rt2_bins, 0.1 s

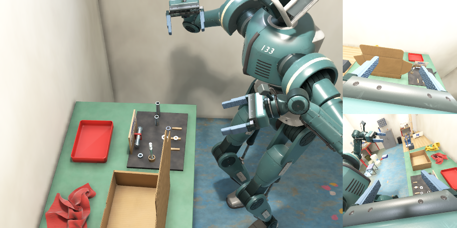R 296 -206 422, 34 86 -38, 91 -40 -10, 110. L 395 261 439, 82 -44 -37, -51 -85 -11, 110. Base. Camera 899 1019 1413, -27 -63 -73, -91 42 -2

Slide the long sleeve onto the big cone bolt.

0 128 128 128 128 128 128 0 128 128 128 128 128 128 0 131 124 130
